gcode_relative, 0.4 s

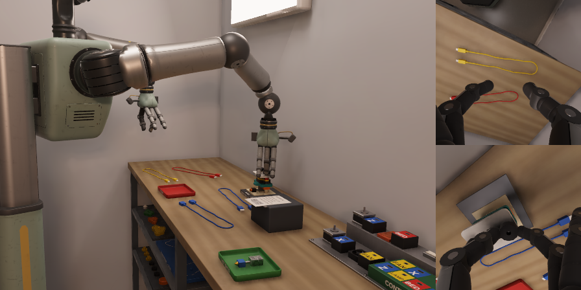R 661 -249 108, 0 0 -100, -76 -65 0, 20, tips 0 -19 144, 23 88 141, 0 18 146, -23 89 140. L 502 305 210, 0 -1 -100, 0 100 -1, 39, tips 0 29 145, 23 -102 129, 0 -28 146, -23 -103 129. Base. Camera -393 -1235 431, 63 76 -16, 77 -64 2

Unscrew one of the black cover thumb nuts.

T1 G91 G1 X0.3 Y0.5 Z0.1 A0.3 B0.1 C47.8 S4.7
T1 M100 (thumb) 0.0 -2.6 0.9
T1 M100 (middle) 0.0 3.7 1.6
T2 G91 G1 X0.0 Y0.0 Z0.0 A0.0 B0.0 C0.0 S39.9
